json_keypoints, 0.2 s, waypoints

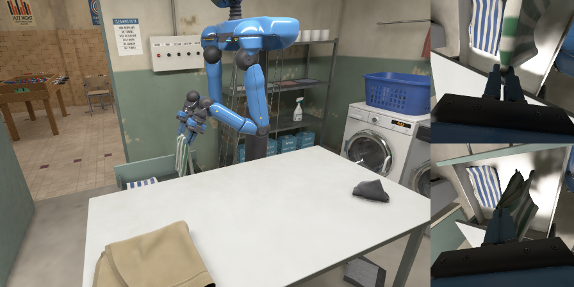R 379 -18 972, 46 14 -87, -88 -2 -47, 4. L 377 129 971, 47 -8 -88, -88 -2 -47, 12. Base. Camera 702 1313 1476, -35 -85 -39, -92 39 -3
{"right": {"points": [323.6, -35.5, 1076.8, 389.9, -18.2, 977.6, 368.6, -18.6, 966.2]}, "left": {"points": [320.3, 138.9, 1077.0, 362.5, 128.9, 964.0, 390.6, 129.4, 978.9]}, "base": [0.0, 0.0, 0.000]}

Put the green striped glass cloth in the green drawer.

{"right": {"points": [315.1, -35.6, 1066.0, 372.4, -18.4, 961.4, 354.1, -18.5, 953.3]}, "left": {"points": [313.2, 139.7, 1066.4, 349.6, 129.2, 951.8, 373.6, 129.4, 962.4]}}
